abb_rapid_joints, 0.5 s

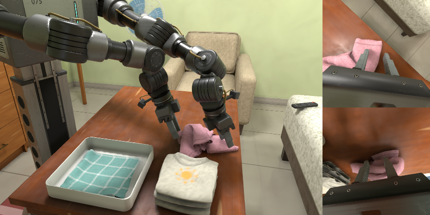R joints 82 -14 -108 63 -57 -16 136, 569 132 46, 32 19 -93, -51 86 0, 39. L joints 71 -3 -51 15 -55 -62 -46, 729 199 45, 23 34 -91, 83 -56 0, 40. Torso joints 715. Camera 1018 -484 510, -58 69 -44, 77 64 0
T_ROB_R: MoveAbsJ [81.6,-14.3,-108.0,62.9,-57.0,-16.2,135.8], vmax, fine, tool0;
T_ROB_R: g_MoveTo 38.7;
T_ROB_L: MoveAbsJ [71.4,-3.1,-51.2,14.7,-55.1,-61.5,-46.1], vmax, fine, tool0;
T_ROB_L: g_MoveTo 40.2;
Set_torso [715.2];

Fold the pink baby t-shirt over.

T_ROB_R: MoveAbsJ [79.1,-16.2,-109.9,56.6,-53.9,-15.0,132.1], vmax, fine, tool0;
T_ROB_L: MoveAbsJ [68.8,-3.1,-46.2,13.1,-42.5,-63.3,-59.5], vmax, fine, tool0;
